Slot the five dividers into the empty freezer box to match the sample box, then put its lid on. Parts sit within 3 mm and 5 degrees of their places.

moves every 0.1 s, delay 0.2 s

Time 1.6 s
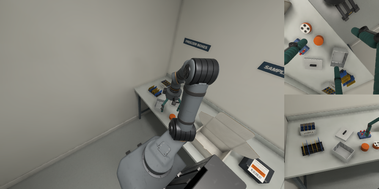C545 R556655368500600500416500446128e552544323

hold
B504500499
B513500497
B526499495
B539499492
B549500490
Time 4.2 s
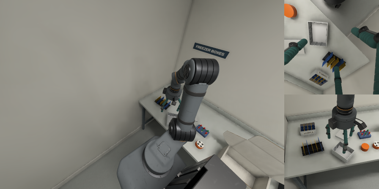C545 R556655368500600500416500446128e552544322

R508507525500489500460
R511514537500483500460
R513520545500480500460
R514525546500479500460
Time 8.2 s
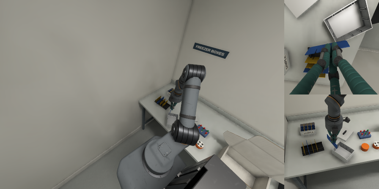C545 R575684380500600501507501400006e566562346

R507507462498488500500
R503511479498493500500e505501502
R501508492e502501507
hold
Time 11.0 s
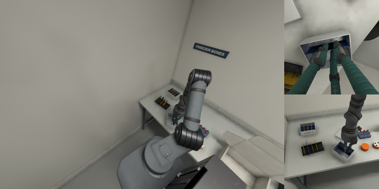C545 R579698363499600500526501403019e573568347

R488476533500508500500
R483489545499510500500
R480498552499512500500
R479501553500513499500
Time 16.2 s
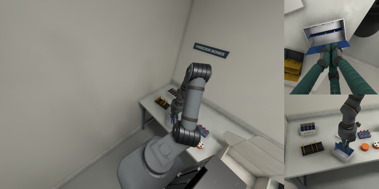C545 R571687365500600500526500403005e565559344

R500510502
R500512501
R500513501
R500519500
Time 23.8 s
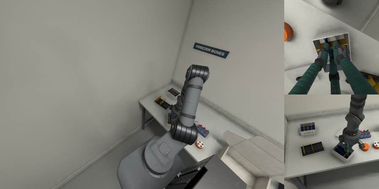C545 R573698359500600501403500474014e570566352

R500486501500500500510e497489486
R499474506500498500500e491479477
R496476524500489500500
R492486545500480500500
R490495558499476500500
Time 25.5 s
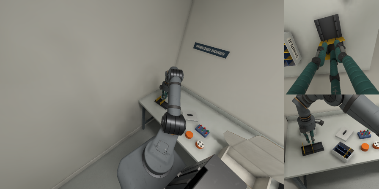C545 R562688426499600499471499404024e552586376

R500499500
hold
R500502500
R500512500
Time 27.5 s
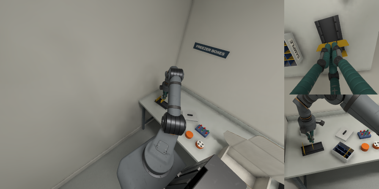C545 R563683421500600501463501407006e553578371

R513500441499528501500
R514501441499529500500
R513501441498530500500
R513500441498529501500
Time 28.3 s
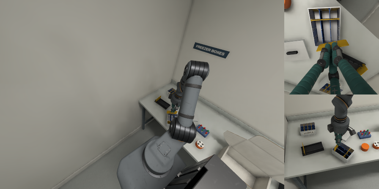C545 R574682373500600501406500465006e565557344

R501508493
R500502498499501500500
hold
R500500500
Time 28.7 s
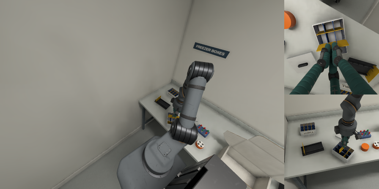C545 R575685367500600500403500474006e566557344

hold
R501506500
R501512500
R500517500
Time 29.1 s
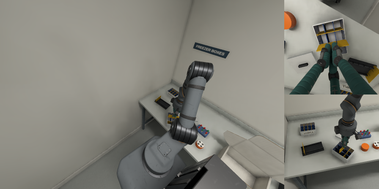C545 R575686367500600500403500474006e567558345

R500520500
R500521500
R500519500
R500512500
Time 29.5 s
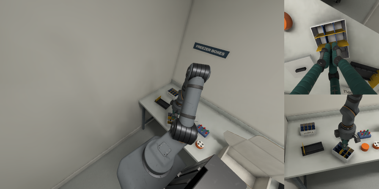C545 R575694367500600500403500474006e569564351

R500505500501500500510
R500501500501500500508
hold
hold
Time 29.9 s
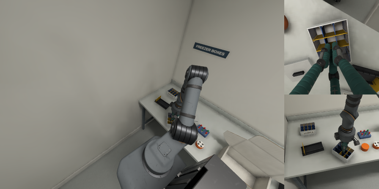C545 R575698367500600501403500474013e570567353

hold
hold
R500487500500499500510
R499475504500498500500
R492477520500492500500
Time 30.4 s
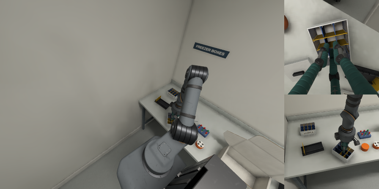C545 R575695367500600501404500474014e569565351

R486485539499484500500
R483493550499480499500
R481499553500479499500
R481500553500478500500
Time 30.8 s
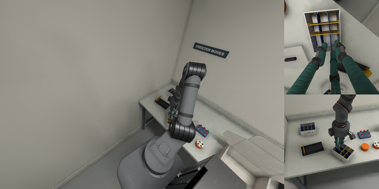C545 R570688382500600500411500455024e562563353

R481500552500478500500
R482501552501478500500
R481501553501478500500
R481500553501478500500
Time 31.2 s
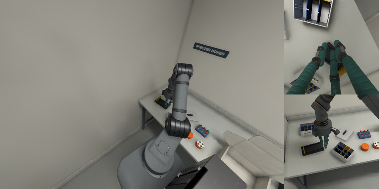C545 R562688405500600499431499428024e554571366

R482500553501479500500
R484500550501480500500
R485500545502482500500
R489499534502487499500
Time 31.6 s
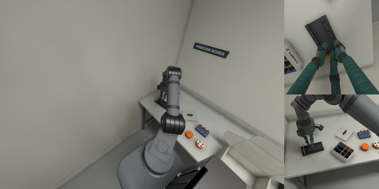C545 R554688427499600498458498409024e547586378

R493499522502491499500
R497499511
R499499504501499500500
R501500501
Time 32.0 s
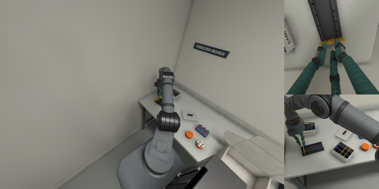C545 R550688437500600500472500404024e543594383

hold
hold
hold
R500511501
R500522501
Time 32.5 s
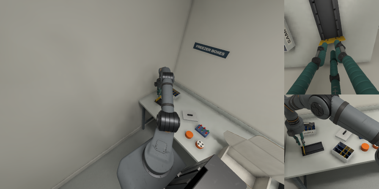C545 R550688438500600500472500404024e543595383

R500524501
R500519501500500500476
R500511500
R500504500
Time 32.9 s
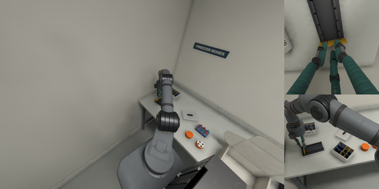C545 R551696438500600500472500404024e543601384

hold
hold
hold
hold
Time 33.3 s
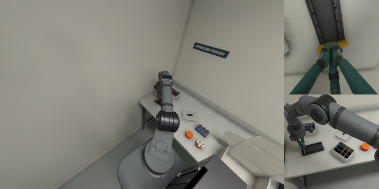C545 R551698438500600500472500404007e543602384

hold
R500487500
R500472499500501500500
R503461492500504500500e505469489
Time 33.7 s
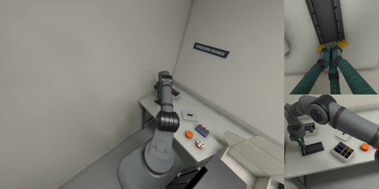C545 R551698438500600500472500404006e543600384

R507459482500508501500
R515473466499515501500
R521491452499522501500
R523500447499524500500
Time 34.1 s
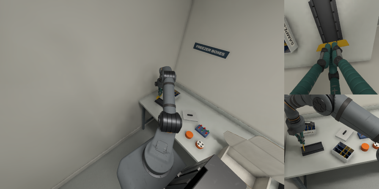C545 R553682433500600501463501407006e546583377

R523501446499525500500
R522501445499525501500
R522501445499525501500
R523501446498524501500
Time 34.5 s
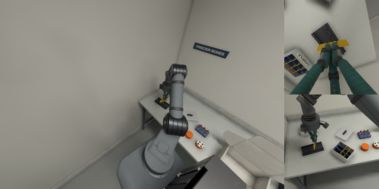C545 R563681410500600502432501427006e555568363

R522501447498524500500
R520501450498523500500
R518502456499520500500
R513506470499514500500
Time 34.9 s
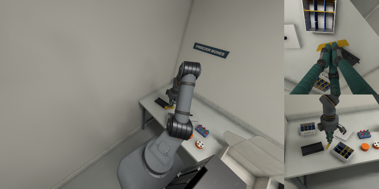C545 R572682387500600501410500457006e563560351

R507510484499508500500
R502508494499503500500
hold
hold
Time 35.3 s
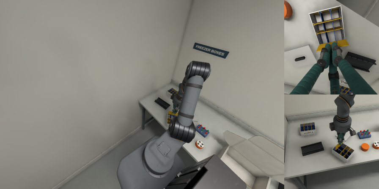C545 R577685375500600500403500474006e566560348

hold
R501506500
R501512500
R501517500e506513506
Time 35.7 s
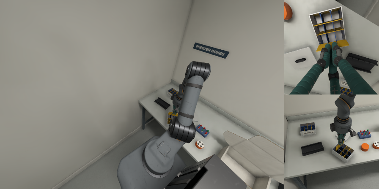C545 R577685375500600500403500474006e567560349

R500520500e506516507
R500521499e505515511
R500520500
R499513500
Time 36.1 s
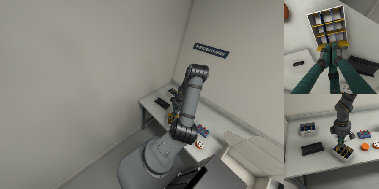C545 R577693375500600500403500474006e569567353

R500505500500499500510
R500500500501499500508
hold
hold
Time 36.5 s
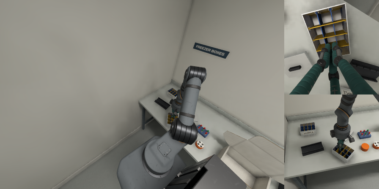C545 R577698375500600500404500474010e570569355

hold
hold
R501487500500500500526
R504475500
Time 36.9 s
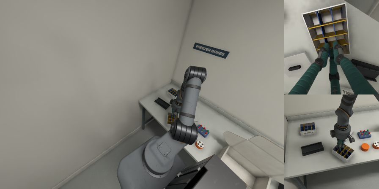C545 R577698375500600501404500474014e570569354

R521477503499499500500
R541486506499498500500
R553495508
R556501508500498500500
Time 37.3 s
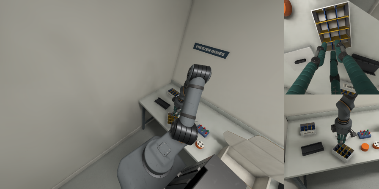C545 R587689376500600500404500472035e574565349

R555502509500497500500
R555502509500497499500
R551505508500498499500
R545507507500498499500
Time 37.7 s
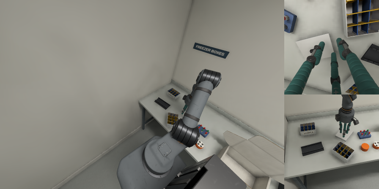C545 R611689380499600500405499469040e587573348

R529511505
R513514503
R504509502
R500502501501500499500
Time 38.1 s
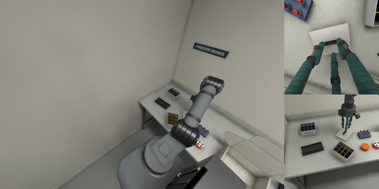C545 R624694382499600499406499467040e595582349

R499500500
hold
R500502500
R500512501
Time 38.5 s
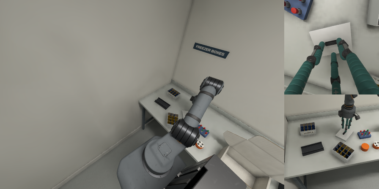C545 R624695382500600500406500467040e595582349

R499522501
R499524500
R500520500500500500460
R500511500
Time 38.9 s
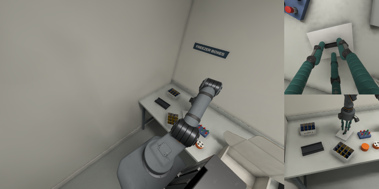C545 R624703382500600500406500467040e596588350

R500504500
hold
hold
hold
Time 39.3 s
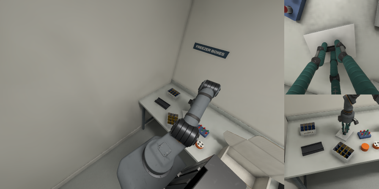C545 R624706382500600500406500467021e597590351

R500485500
R500468500
R497453499500503500500
R492449497500508500500
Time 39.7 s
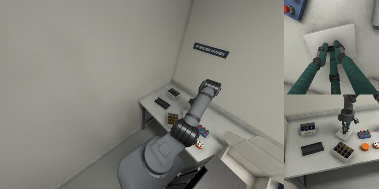C545 R624699382500600500406500467020e595585349

R482465493500519500500
R472486490499529500500
R468498490499533501500e484484496
R468500489500534501500
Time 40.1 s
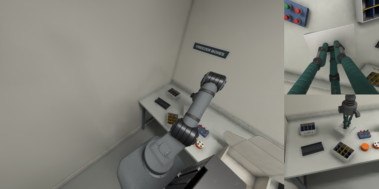C545 R617684379501600501400501494019e588571346

R469500488500534501500
R468500489500533501500
R468501489499534500500
R468501489499534500500
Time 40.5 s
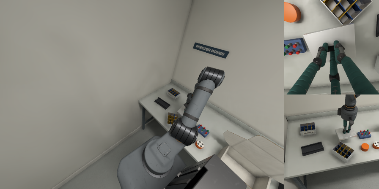C545 R603684375500600501410500544019e581564345

R469500489500533501500
R469500489500533501500
R470500489500533501500
R473501490499529500500
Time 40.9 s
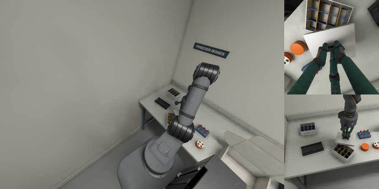C545 R589684370500600501444500583019e573559345

R481506493499520500500
R489510496499512501500
R496508498500506501500
hold
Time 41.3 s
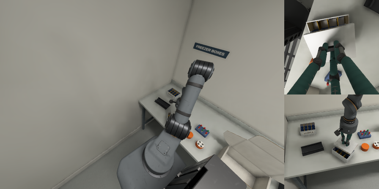C545 R580687366500600500473500596019e569558348

hold
R499499500
R498500501
R491502503
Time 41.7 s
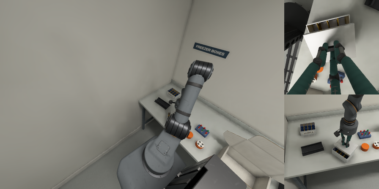C545 R580688366500600500474500597019e569559348

R485505504
R486508504500500499500
R491510503
R496511501
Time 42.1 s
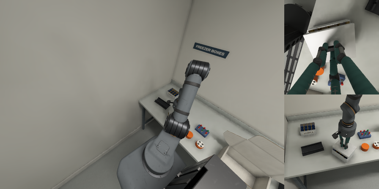C545 R575690368500600500474500597019e566560352

R499511500
R500510500
R500509500
R500505500
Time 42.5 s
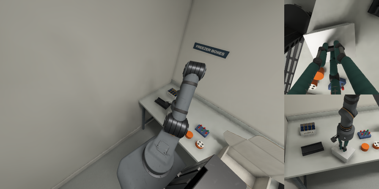C545 R574695368500600500474500597019e566564356

hold
hold
R500502500500501500512
hold
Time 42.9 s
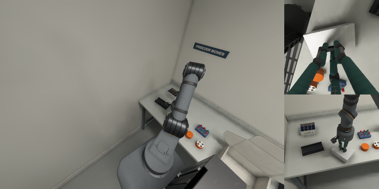C545 R574696368501600500474500597019e567565357

R500502500500500500500
R500500500
hold
hold
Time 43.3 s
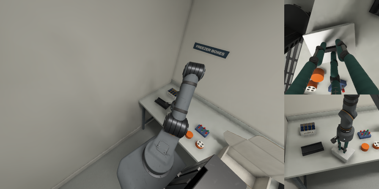C545 R574696368501600500475500597031e567565357

R500493500500500500508
R500480500
R500468500
R500460499
R500462499
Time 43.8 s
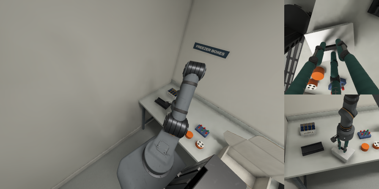C545 R574690368501600500475500597039e564559351

R500472500
R500484501
R500493501
hold
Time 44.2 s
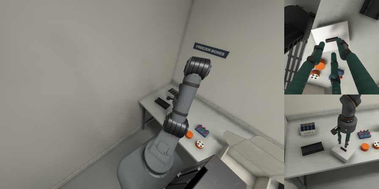C545 R574676368501600501475500597039e560551341

R501500500
hold
hold
hold
